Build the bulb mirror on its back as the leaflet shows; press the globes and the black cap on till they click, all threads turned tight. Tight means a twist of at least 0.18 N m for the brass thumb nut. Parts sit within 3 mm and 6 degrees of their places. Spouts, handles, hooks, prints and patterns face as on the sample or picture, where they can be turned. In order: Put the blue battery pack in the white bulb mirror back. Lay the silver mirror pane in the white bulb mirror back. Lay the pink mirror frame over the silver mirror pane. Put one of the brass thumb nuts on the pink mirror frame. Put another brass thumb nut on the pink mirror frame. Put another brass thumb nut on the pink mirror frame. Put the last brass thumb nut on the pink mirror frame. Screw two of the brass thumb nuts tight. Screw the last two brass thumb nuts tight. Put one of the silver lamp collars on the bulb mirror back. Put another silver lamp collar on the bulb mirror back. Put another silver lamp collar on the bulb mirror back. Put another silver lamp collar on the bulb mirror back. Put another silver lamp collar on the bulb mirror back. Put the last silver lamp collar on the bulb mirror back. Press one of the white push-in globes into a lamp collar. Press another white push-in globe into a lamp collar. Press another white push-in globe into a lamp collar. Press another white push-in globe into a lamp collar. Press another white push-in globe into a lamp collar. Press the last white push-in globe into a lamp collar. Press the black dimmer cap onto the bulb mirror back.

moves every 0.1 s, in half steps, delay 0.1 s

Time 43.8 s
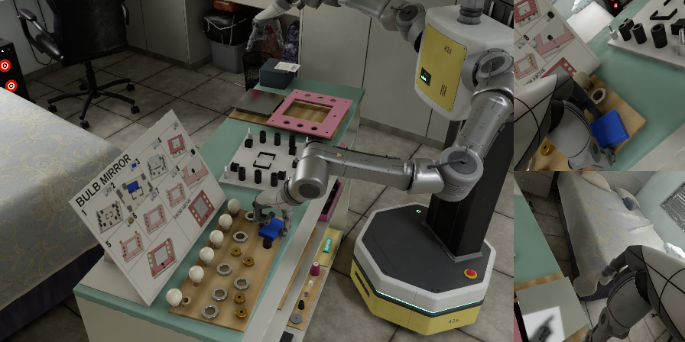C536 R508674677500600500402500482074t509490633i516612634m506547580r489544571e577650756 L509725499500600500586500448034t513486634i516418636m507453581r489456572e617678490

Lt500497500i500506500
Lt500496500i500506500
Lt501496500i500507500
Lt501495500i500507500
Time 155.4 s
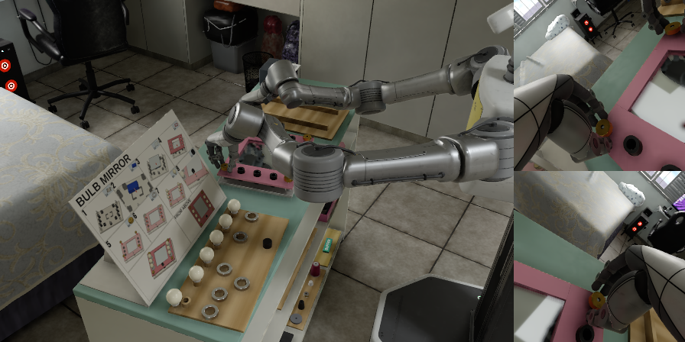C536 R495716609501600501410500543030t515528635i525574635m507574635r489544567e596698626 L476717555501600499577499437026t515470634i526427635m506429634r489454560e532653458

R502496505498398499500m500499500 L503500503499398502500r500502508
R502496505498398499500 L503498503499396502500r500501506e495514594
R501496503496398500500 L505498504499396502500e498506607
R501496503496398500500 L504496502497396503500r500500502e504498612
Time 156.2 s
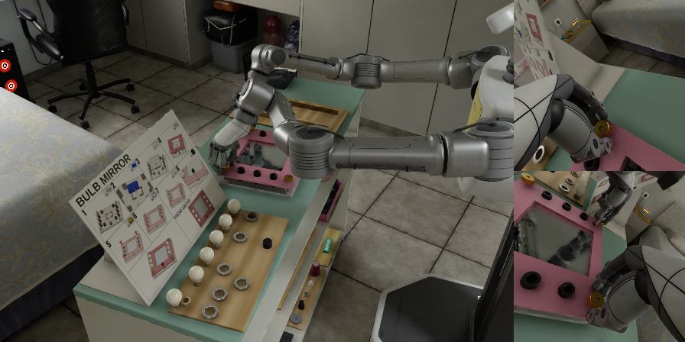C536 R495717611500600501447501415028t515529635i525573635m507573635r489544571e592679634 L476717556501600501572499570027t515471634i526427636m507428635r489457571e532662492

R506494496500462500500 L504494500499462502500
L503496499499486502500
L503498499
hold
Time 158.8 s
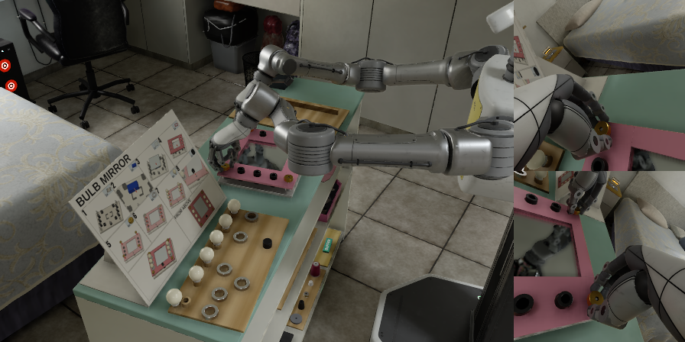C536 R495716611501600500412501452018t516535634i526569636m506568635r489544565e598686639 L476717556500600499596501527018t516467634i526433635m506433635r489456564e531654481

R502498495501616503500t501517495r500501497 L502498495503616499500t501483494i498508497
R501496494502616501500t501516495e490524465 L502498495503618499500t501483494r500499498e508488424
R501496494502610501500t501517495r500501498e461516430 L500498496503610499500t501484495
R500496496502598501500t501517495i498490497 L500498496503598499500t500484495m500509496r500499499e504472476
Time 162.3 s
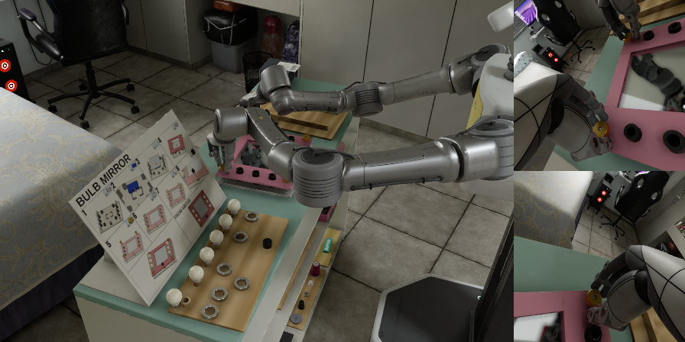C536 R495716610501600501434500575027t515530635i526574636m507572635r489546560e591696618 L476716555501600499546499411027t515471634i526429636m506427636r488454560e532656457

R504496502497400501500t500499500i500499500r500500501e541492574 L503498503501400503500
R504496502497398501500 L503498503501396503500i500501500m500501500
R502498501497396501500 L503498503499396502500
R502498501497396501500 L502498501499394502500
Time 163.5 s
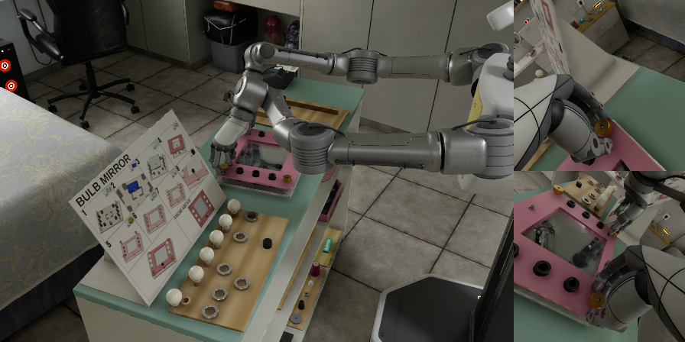C536 R494717611500600500467500406028t515529635i526573636m506572635r489546561e586671628 L476717556500600500555499583027t515472634i525428635m506428635r488454560e534661499

hold
hold
hold
R505498498500500500500m501499500 Li500502499
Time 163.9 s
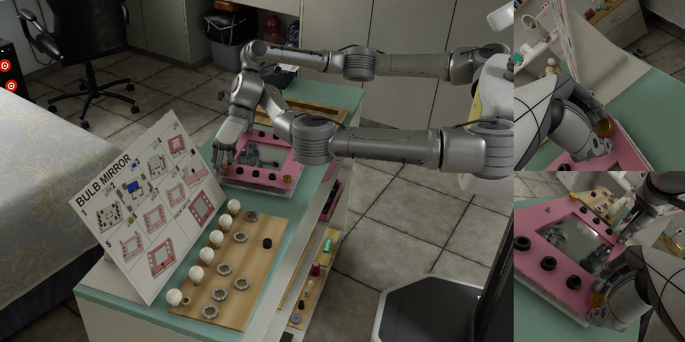C536 R494716610500600500475500403028t515529635i526573636m506572635r489546561e584668625 L476716556500600500547500588028t515472634i526427636m506428635r488454560e535660502

Li500503499
hold
hold
Rt501505500i500497500m499500500r500497510 Lt501497500m501502500r501503511e502492510
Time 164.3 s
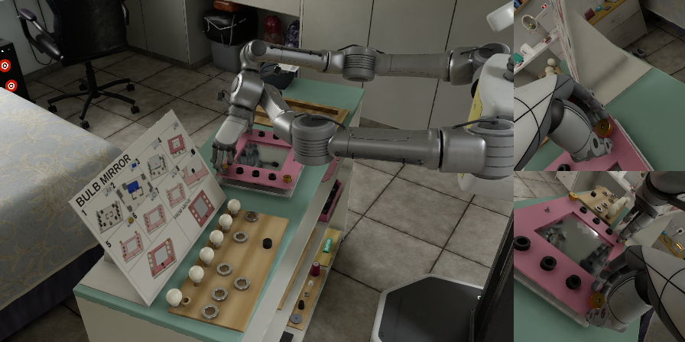C536 R494716610500600500475500403028t515529635i526573636m507572635r489546561e584668625 L476716556500600500547500588027t515472634i526428636m506428635r488454560e535660502

Rt501507500i500494500 L504498500500502500500t501495500i499502499m501504500
R507496499500502500500 Lt501495500e501488512
Rt501506500i500494500 Lt501495500m500502500
R505498498500504500500t500501499i500494500 L503498499500504500500t501496500i500501500m500499500
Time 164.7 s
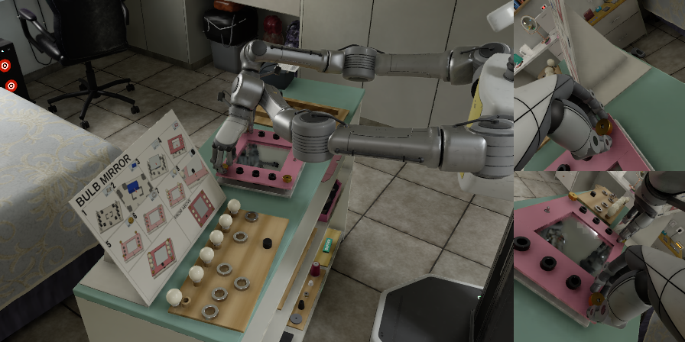C536 R494716610500600500474500403021t516533635i526569636m506572635r489543571e584668625 L476716556500600500548500588021t516467634i526428635m507431635r489457571e535658502

R505498498500506500500t501508498i499496499m500497499 L503498499500508500500t501496500e500496500
R505498498500512500500t501514496i499495498m500494498r500500497 L503498499500512500500t500497499i500502500m500503499
R504498500500522500500t502515496 L503498499500520500500t501491497i499506498m499507498r500499498
R504498500502552501500t501515495i499495498m500494498r500500497 L503498499501550498500t501485495i499510498m499510497r500500497
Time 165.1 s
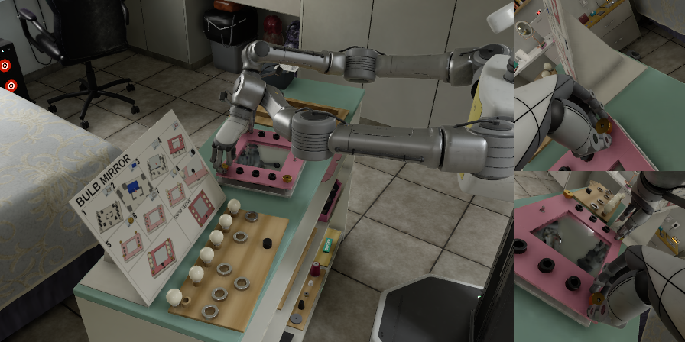C536 R494716610501600500468500405018t516535635i526567636m506571635r489543570e585670627 L476717556500600500554500584020t516465634i526427636m507430635r489457571e534657500

R505498498502580501500t501514496i498493498r500500497 L503498499500582500500t501488496i499508498m500507497r500500497
R505496498499600502500t501514496m500493498r500500497 L503498499500602500500t500490496r500500497
R505498498499610502500t501515495i498491497m500491497r500500497e551566527 L503498499503610499500t501488496m500507497r500500497
R503498497498614504500t501516495i498490497r500501497 L503498499503612499500t501486495i499508497m500508497r500500497
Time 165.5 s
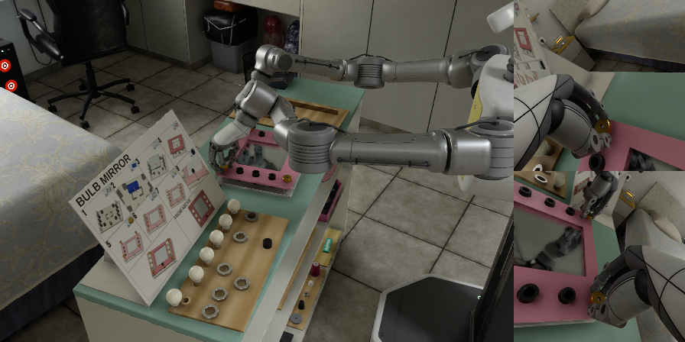C536 R495716610501600501421501439018t516536634i526568636m507572635r489543566e596682639 L476717556500600499592501540018t516464634i526429635m507432635r489456567e531655485

R503498497501616503500t501516495r500501497 L504496500503614499500t501485496r500500497
R503496499501616503500t501516495r500501497 L504496500503616499500t501485496r500499497
R503496499501616503500t501516495 L504496500503614499500t500486496r500499497e506486433
R502496501502608501500t501516495r500501498 L504496500503606499500t500487496i498509498
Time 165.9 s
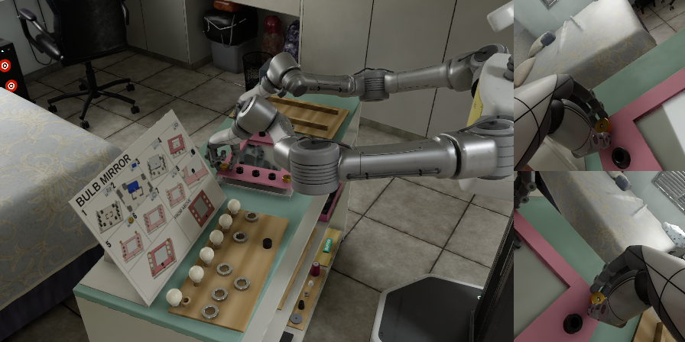C536 R495716610500600499402500518017t516536635i526568636m507571635r489544562e600693636 L476717556500600499591499459017t516463634i526428635m507431635r489456563e531652464

R502496501503596499500t501516494 L505498502503594499500t500487496m500509497r500499498
R504496502503588499500t501517494r500502499 L505498502501586498500t500487496
R504496502503584499500t501517494 L505496502501584498500t500487496r500499499
R504496502503582499500t501517495 L505496502501582498500t500487496r500499499e495540535
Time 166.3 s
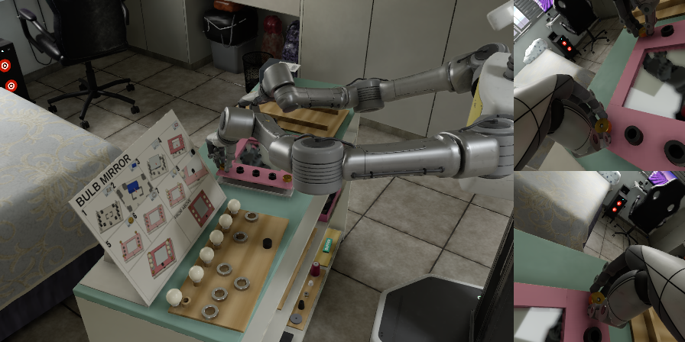C536 R495717610500600499435500576017t516536634i526568636m507571635r489546561e592695622 L476717555499600499545499411018t516463634i525428635m506431635r489455561e532648458

R504496502503586499500t501517495e450462416 L505496502501584498500t500487496e494580552
R504496502500596500500t501517495 L506496501499596497500t500487496e494578592
R504496500500594500500t501517494 L509498500499596497500t500486495
R507496499503560499500t501517494i499492497 L511498500501562498500t500486495
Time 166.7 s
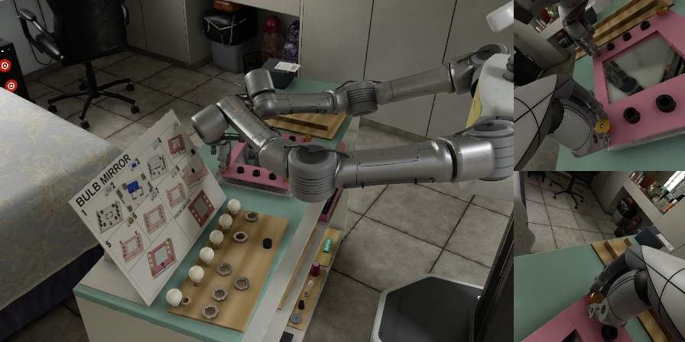C536 R494717610500600499495501600017t516536635i526567636m507571635r489547560e583688605 L475717556499600500482500402018t516464634i525428635m506431635r489454560e531658467

R507496499503522499500t501517494 Lt500486495
Rt501517494 L509496500498504499500t500485495m500507497
Rt501517494 Lt500485495i499507498
R506496501t501516495 Lt500485495
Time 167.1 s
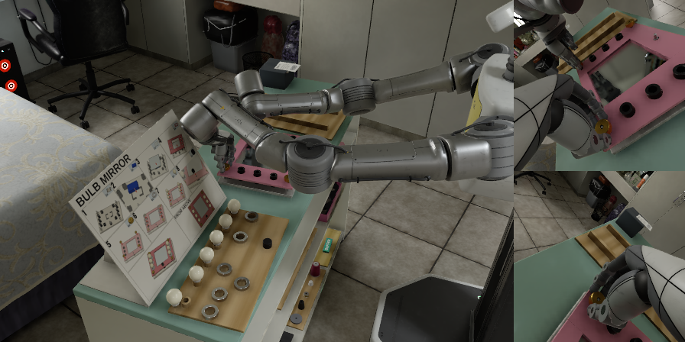C536 R494717610500600500513500599017t516536634i526567635m507571635r489547560e578682596 L476717556500600501465501406018t516465634i525429635m506432635r489454560e531660477

Rt501516495 Lt500485495
Rt501516495 Lt500485495
Rt501516495 L506496501500500500500t499485495
Rt501516495 Lt499485495
Rt501516495 Lt499485495
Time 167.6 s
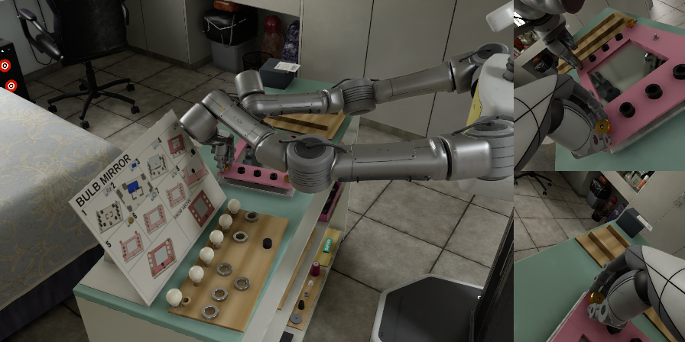C536 R494717610500600500512500599017t516536634i526567635m507571635r489547560e579682596 L476717556501600501465501407018t516465634i525429635m506432635r489454560e531660477

Rt501516495 Lt499485495
Rt500513496i498493498m500493498 Lt499488496i499506498m500505498
R506496501500496500500t500505499i499497499m500497499 L506496501499496502500t500495499i500502500m500502500
R506496501500490500500t500499500i500501500m500501500 L506496501497490503500t500501500i500499500m500499500
R505496502500458500500 L504496500497458503500
R505496502500422500500t500499500i500501500m500501500 L503498499497422501500i500499500m500499500
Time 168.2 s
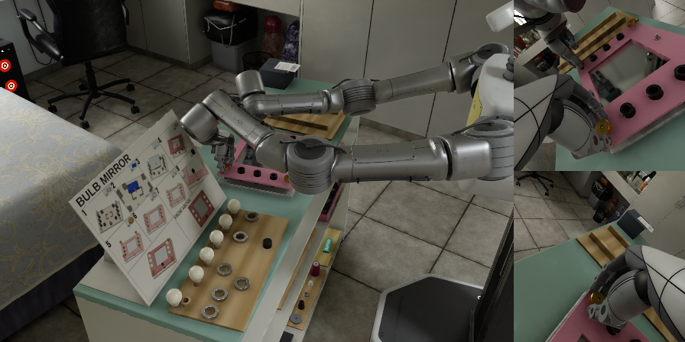C536 R494716610500600501509499600019t516535635i526568635m507572635r489547560e579683597 L476717556500600500467501406020t516466634i525429635m506432635r489454560e531660476

R506496501500406500500m500501500 L505498498499404502500t500500499i500499500m500499500
R505498502498406499500t500499500i500503500m500503500e546536593 L506496501502404501500t500502500i500498500m500498500
R504500502498406499500t500497499i500503500 L505498502504408502500i500498500e506498457
R504500502498406499500m500501500 L505498502504408502500m500498499e505524478
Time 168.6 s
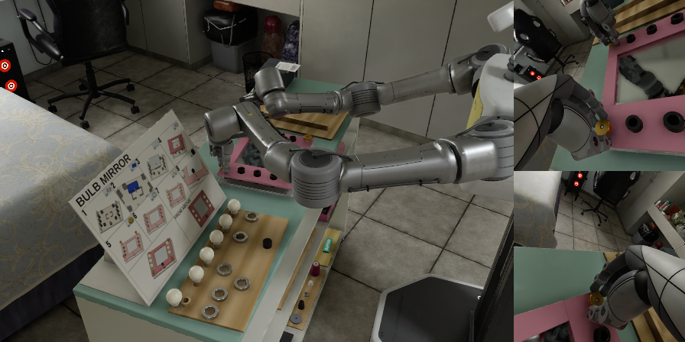C536 R495716610500600501452499588023t516533635i526570636m507574635r489547560e588693614 L476717555501600498526498404023t516467634i526427635m506429635r489454560e532657460

R504498502497404501500m500499500 L505500502501404503500t500503500m500499500r500501504
R504498502497400501500t500498500m500498500r500498504 L505498504501400503500i500501500r500501506
R503500503497396501500m500498500r500499506 L505498504501396503500r500501507
R501496503497394501500i499500500r500499506 L502496505501394503500t500501500i500502500r500501506e493518569
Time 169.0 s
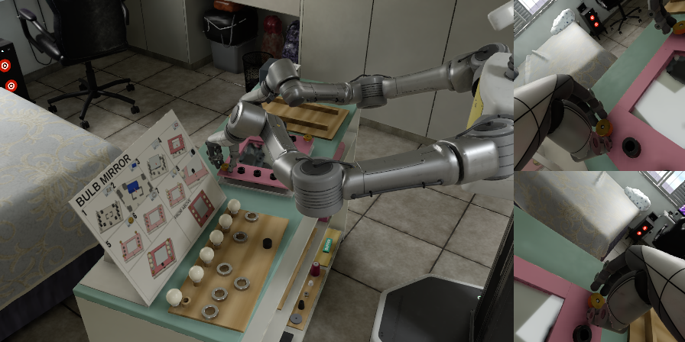C536 R495716610501600501407501538027t515530634i526572636m507574635r489546561e597695630 L477717555501600499581499442027t515470634i526425635m506428635r489455563e532662458

R504496502497394501500r500499506 L503498503499394502500r500501505
R503496503497396501500r500498505 L503496503498396504500r500501503e495502599
R501494503497396501500 L503496503498396504500r500501502
R500494500497396501500 L501494503498396504500e508500613
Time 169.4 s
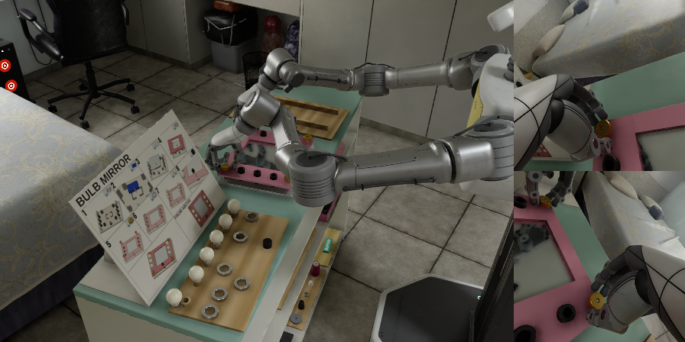C536 R495717610501600502407502464027t515529634i526572636m507573635r489544569e600689640 L477717556501600501599498513027t515471634i526427635m506428635r489456570e531665473

R501494498497402501500r500500501 L502496501497402501500
R501494498497414501500 L502496501497414501500e518496607
R501496498498424499500 L504498502497424501500e519474594
R502494496498444499500 L503496499498442504500e514468576
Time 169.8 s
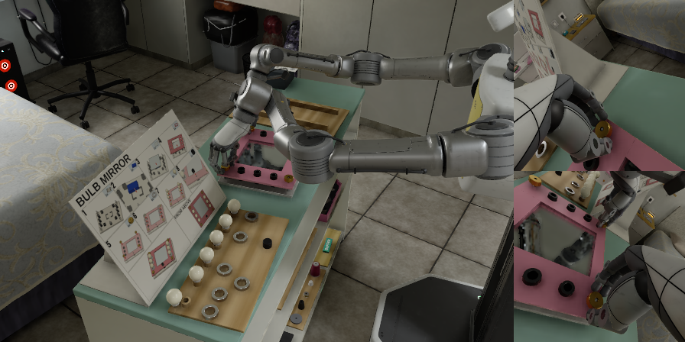C536 R495717611500600501451501413027t515529634i525572636m507573635r489543571e591676634 L477717556502600501568498573027t515471634i526427635m506428635r489457571e533665494

R505494494500472500500 L501494498498470504500
hold
hold
hold
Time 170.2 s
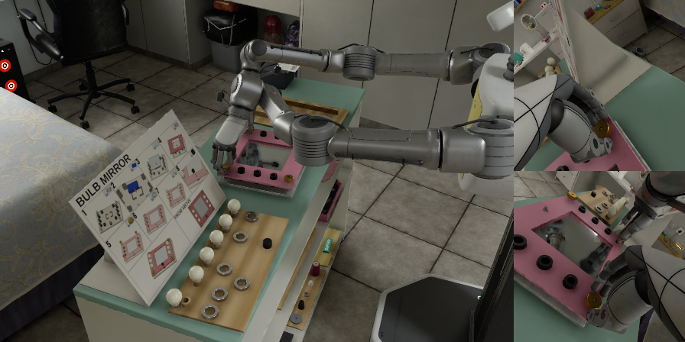C536 R494716610500600500475500403027t515529634i525572636m507573635r489543571e584668625 L477717556500600500547500588027t515471634i526427635m506428635r489457571e535661502

R505498498500500500500
hold
L502496496
hold
hold
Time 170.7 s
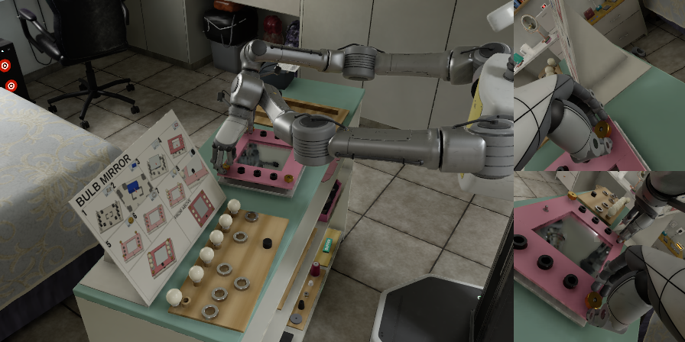C536 R494716611500600500475500403027t515529634i525572636m507573635r489543571e584668625 L476717556500600500547500588027t515471634i526427635m506428635r489457571e535661502

hold
R508500497t500503500i500496500m500497500 L500498500t500498500i500503500m500503500e504492511
R511500496t501504500i500495500m500495500 L502496501t501496500i500505500m500505500e503488512
R510500498500502500500i500495500m500495500 L502496501500502500500e503486508
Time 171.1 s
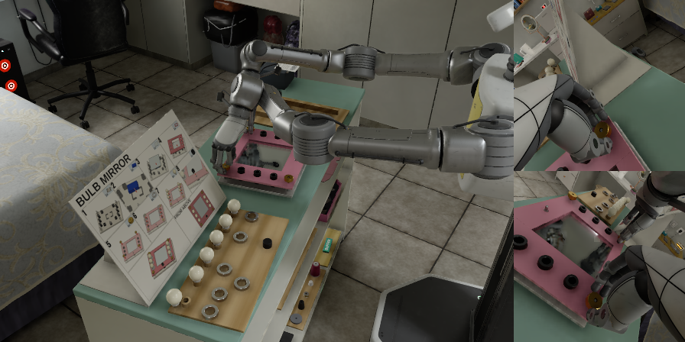C536 R495717610500600500475500403025t515530634i526570636m507571635r489543571e584668625 L476717556500600500547500588025t515470634i526429635m506429635r489457571e535660502

Rt500499500i500494500m500495500 Lt501496500i500505500m500505500e503490508
R505498498500504500500t500501500i500499500m500499500 L503498497500504500500t500501500i500505500m501500500
R505496498500506500500t501507498i499497498m500497498r500500499 L503498497500506500500i500505500
R504498500500512500500t501515496i499495498m500495497r500500497 L503498499500512500500t500496499i500501499m500503498
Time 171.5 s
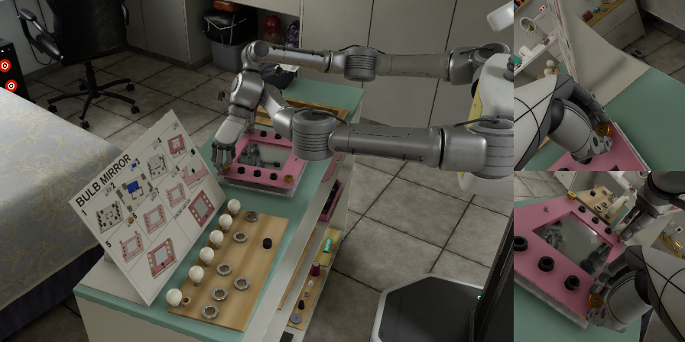C536 R495717610500600500473500404021t515530634i526567636m507568636r489543571e585669627 L476716556500600500549500587021t515470634i526434636m507431636r489457571e535657502

R504498500500522500500t502518495i499492498m500492497 L504498500500522500500t501488498i499503499m500506498r500500498
R504498500500554500500t501516495i499492498r500500497 L503498499500552500500t501488497r500500497
R505498498500586500500t501516495m499492497r500500497 L502496496502584501500t501487497i499505498m500507498r500500497
R506496496499604502500t501515496i498491497r500500497 L503498497503604499500t501486496i499506498m499508497r500500497
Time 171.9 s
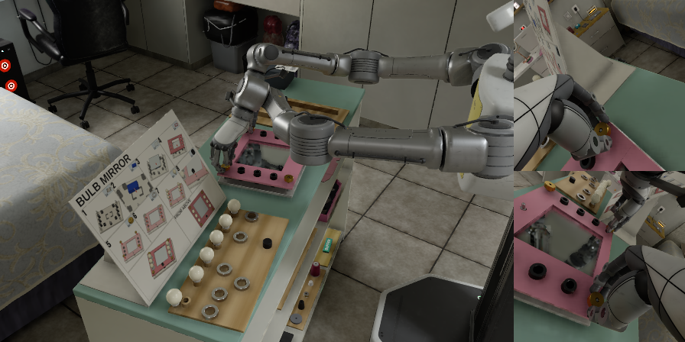C536 R495717611501600501447501415018t516533634i526567636m507568635r489543568e590675633 L476716557500600499571500570019t515468634i526434636m507432636r489457569e533657496

R506498496499612502500t501515496m499491496r500500497e549566528 L502498495501612498500t501484496i499506498m499509497r500500497
R504498495501614503500t501515496r500501497 L502496495500616500500t502483495i499507498r500500497
R504496495501614503500t501514496r500501497 L502498495502616501500t501482495r500500497
R504496495501616503500t501514496r500501497e498524479 L501498494503616499500t501483495r500499497e506492413
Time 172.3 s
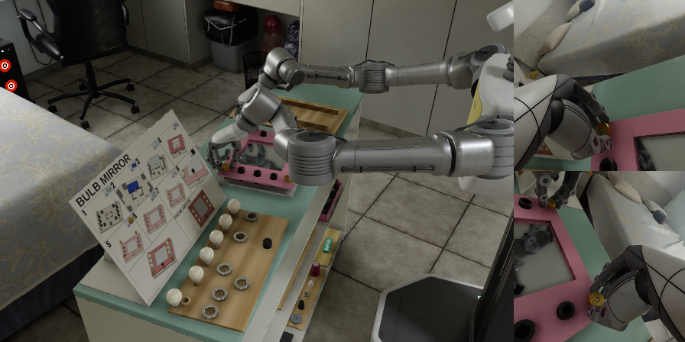C536 R495717610501600500402501478018t516534634i526568636m506568635r489544564e601688641 L477716557500600499600500498018t516468634i526435635m506433636r489457565e530654474

R504498495500616500500t501514496e469528438 L501496494503616499500t501483495r500499497
R502496496500606500500t500513496i498489496r500501498 L500496496503606499500t501483495
R502496496503596499500t500513496 L498498495503594499500t501483495m500509496r500499498
R503496497503588499500t500513496r500502499 L498498495502586501500t501483495
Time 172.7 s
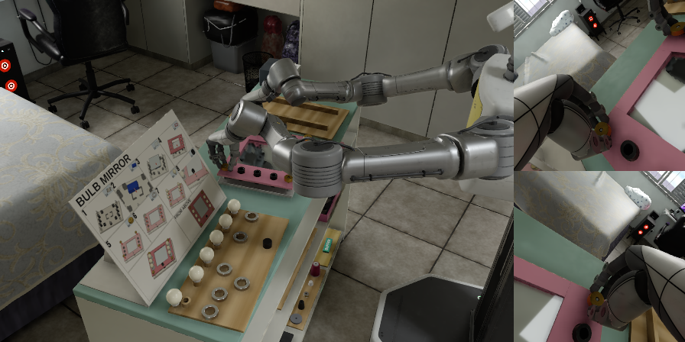C536 R495717610500600499416501554018t516534634i526568636m506568635r489545561e597694631 L477717557501600499569499428018t516467634i526435635m506433636r489456562e532651459

R503496497503586499500t500514496 L495496496502584501500t501483495r500499499
R503496497503586499500t500513496i498489497 L495496496502584501500t501483495r499498499e494532537
R503496497503592499500t500514496 L495496498501590498500t501483495e496566562
R501496498501602498500t500514496 L496496498501602498500t501484495i498509497m500508497
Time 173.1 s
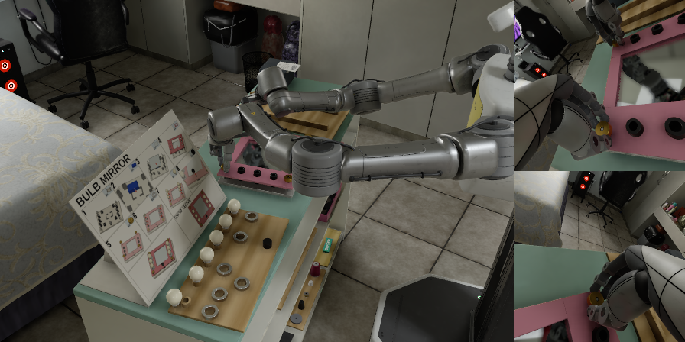C536 R495717610499600499463500593018t516534634i526568636m506568635r489547560e588693615 L476716556499600499515499401018t516467634i527433636m507433635r489454560e531651461

R503496497501590498500t500514496 L501498498501592498500t501484495i497511496m500507497
R506496496503552499500t500515495 L504498500501552498500t501485495
Rt500515495m501493497 L504496500500518500500t500485495
Rt500515495 Lt501485495
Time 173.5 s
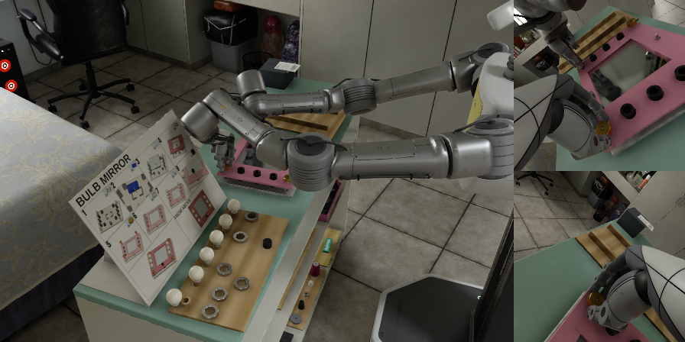C536 R495717610499600500512500599018t516534634i526568636m506567635r489547560e579683597 L476716556500600500465500406017t516466634i526432636m507434635r488453560e531659477

Rt500514495 Lt501485495
Rt500508498i499494498m500496499 L503496499498498499500t500492498i499506498m500504499
R505496498499496497500t500501500i500499500m499499500 L503496499498494499500t500499500i500501500m500501500
R505496498499474497500t500499500i500501500m499500500 L503496499500474500500t500501500i500499500m500499500
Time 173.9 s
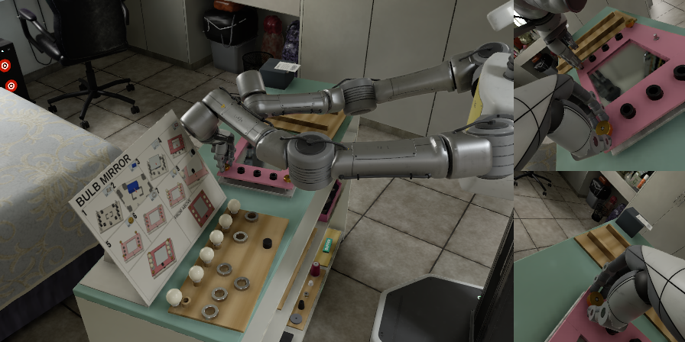C536 R495717610500600500512500599019t516533634i526568636m507568635r489547560e579682597 L476716556500600500465500406018t516467634i526432636m507433635r488453560e531659478

R505496498500438500500m500501500e528544570 L502498496499438502500
R505498498500412500500t500499500i499500500 L502498496499412502500t500501500i500499500m500499500
R504498500500406500500t500499500i499500499m500501499 L504498500502406501500e503474429
R504498500498408499500t499497500i499502499m500503499e546528587 L506498501502408501500t499503500i499498499m500497499
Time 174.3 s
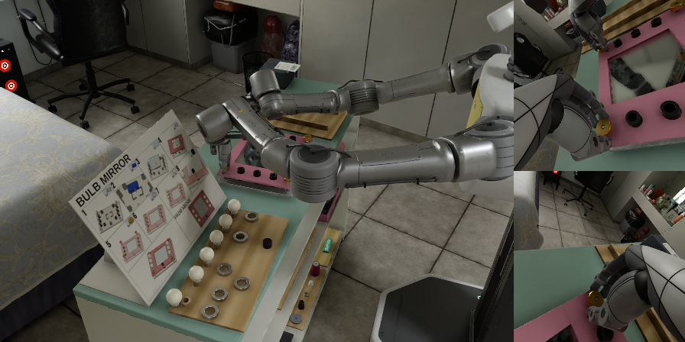C536 R495716610500600501467499594022t516532634i526571636m507570636r489547560e584690609 L476716556500600498510498401022t516468634i527429636m507431636r488453560e531657465

R504500500498410499500 L506498501503410499500
R504496502498410499500 L505494502504410502500
R504500502497406501500 L505502502502404501500m500498500r500501503
R501498503497402501500 L503500503501400503500r500501505e498564530
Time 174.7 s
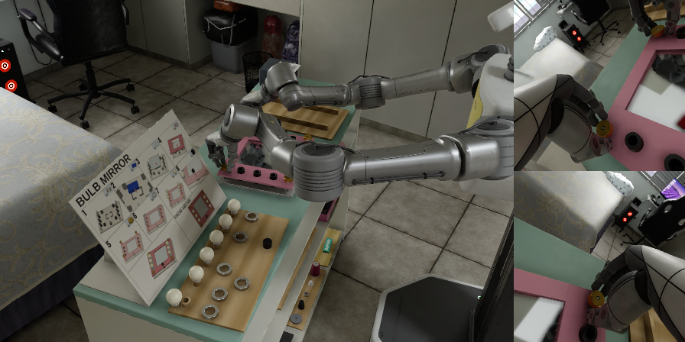C536 R496717610501600501416500554028t515529634i525573635m507573635r489547560e594695626 L476716556501600499568499427027t515471634i526427635m507428635r488453560e532652458

R503498503497398501500e533480563 L503498503501396503500r500501506
R503498503498398499500m500498500 L502500501499394502500r500501506
R503494503498398499500 L501496503499394502500r501501505
R501496503496398500500i501499500 L504498502497396501500r501502504e498510607
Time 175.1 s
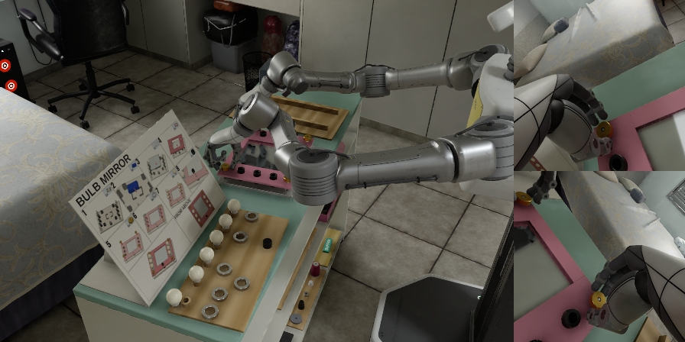C536 R496717610501600502401501483028t515529634i525573635m507573635r489547560e601691639 L476716556501600501600499493028t515471634i526427635m507427635r489455567e531660466

R498496504496398500500 L502498501497396501500e503502615
R499494502496398498500 L502498501497396501500r500501502
R500494500498406499500 L503498499497404501500
R501496498498414499500i500501500r500499501 L504498500498412499500e520496612
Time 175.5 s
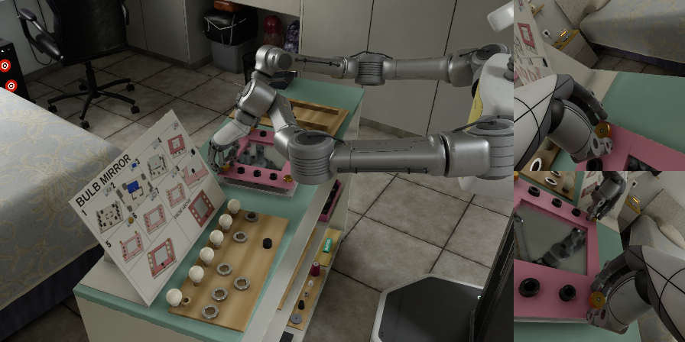C536 R496717610500600501438501421027t515529634i526572635m507572635r489547560e597680640 L476716556500600501579499561028t515471634i526427635m507427635r489456571e532662486

R501496498498428499500r500498505 L505498498498428499500e518476596
R504494495498458499500i499501500m500501500r500499506 L505496498497458501500
Rr500499506 L503496497
Rt500499500r500499505 L504496500498498499500
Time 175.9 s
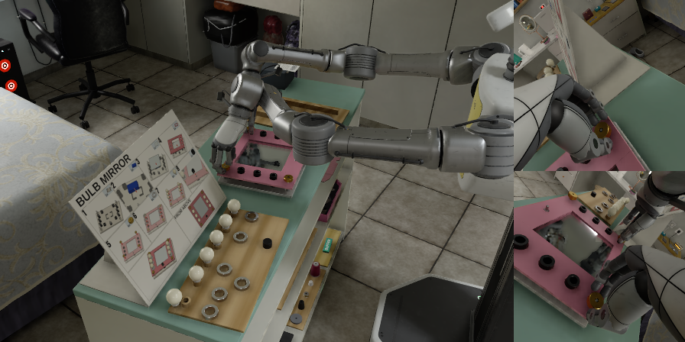C536 R495717611499600499475499403027t515529634i526573635m507572635r489545565e585669627 L476717556500600500547500588028t515471634i526427635m507427635r489456571e535660502

Rr500498505
hold
Rt500502500i500498500m500498500 Lt500498500i500502500m500502500e503494508
Rt501504500i500495500m500496500 Lt501496500i500504500m500504500
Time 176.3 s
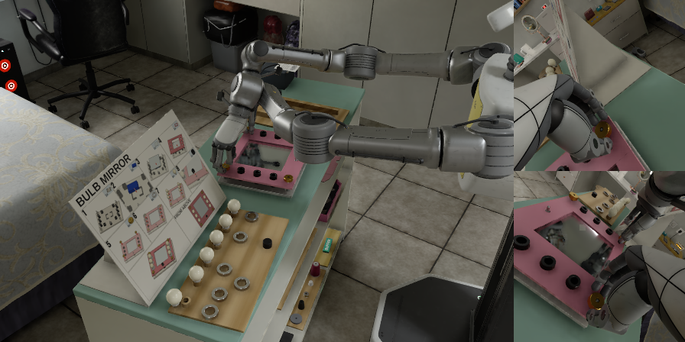C536 R495717610500600500475500403028t515528634i525573635m507573635r489543571e585668627 L476716557500600500547500588028t515471634i526427635m507427635r489456571e535660503

Li500504500e503488508
R505496498500502500500t501503500i500495500m500496500 L502496496500502500500t501497500i500504500m500504500
R505498498500504500500t500498500i500495500m500496500 Lt500501500i500504500m500499500
R503498497500504500500i500495500m500501500 L503498499500504500500i500505500m500499500e503496503
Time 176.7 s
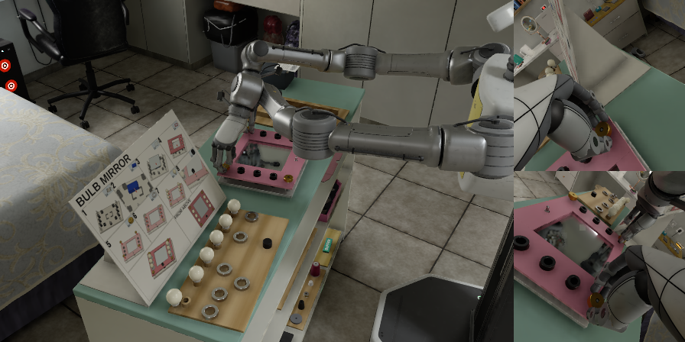C536 R495717610500600500474500403022t515531634i525569635m507569635r489543571e585668627 L476716557500600500548500588022t515469634i526431635m507430635r489456571e535657503

R505498498500506500500t500505499i500498499m500499499 L503498499502508501500t500501500i500505500e499494497
R504498500502512501500t501512497i499496498m500496498r500500497 L503498499500512500500t500495499i499501499m500502499
R504498500502528501500t501516496i499495497m500494497 L503498499500526500500t501491498i499502499m500505499r500500497
R504498500500560500500t501511497i499494498m500495498r500500497 L505500498500560500500t501491498
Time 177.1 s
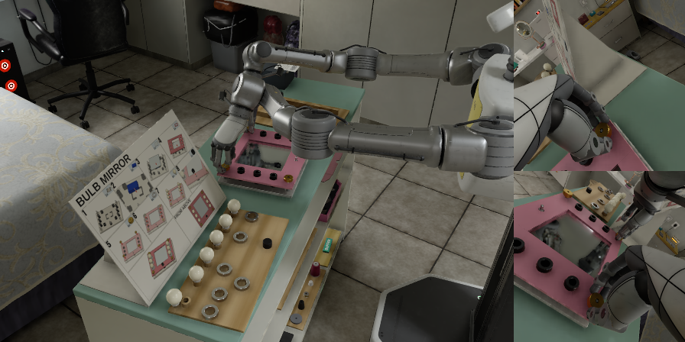C536 R495717610500600501467501406019t516532634i526567635m507568635r489543570e587670629 L476716557500600500554500584021t515469634i526433635m507430635r489456571e534656501

R504496500500590500500t500511497i499493498m500495498r500500497 L503498497500590500500t500491498i499504499r500500497
R505496498499606502500t500512497i498492498m500493498r500500497 L503498497501606498500t500490497i499505498m500505498r500500497
R506498496499614502500t500513496i498490497m500492497r500500497e547560528 L502498495501614498500t501488497i499506498m500506498r500500497
R506498496499616502500t500514496m499491497r500501497 L502498495503616499500t501486496i499506498r500500497
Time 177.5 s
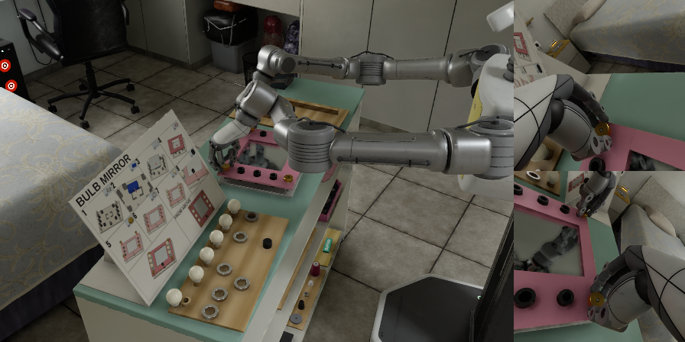C536 R495717610501600501417501444019t516534633i526568635m507569635r489543566e598681641 L476716557500600499594500535019t516468634i525434635m507431635r489456567e531654484

R504498495499616502500t500513497r500501497 L502498495503616499500t501485496i499507498m500507498r500499497
R504498495501616503500t500512497r500501497 L501498494503616499500t501484495r500499497e505494417
R503496497502614501500t500512497 L501498494502614501500t501484495m499507497r500499497
R503496497502604501500t500512496r500501498 L501498494504604502500t501484495r500499497
